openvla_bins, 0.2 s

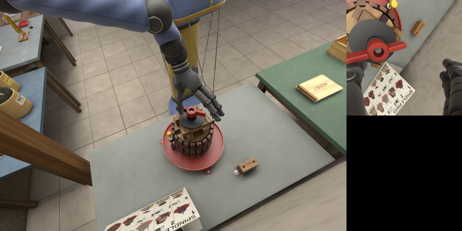R 95 -13 630, 37 79 48, 72 8 -69, 152, tips 0 -90 177, 15 90 178, -15 91 178. Base. Camera 1631, -11 -56 -82

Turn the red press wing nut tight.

138 108 141 128 128 128 255 128 127 128 128 128 128 128 128 128 128 128 128
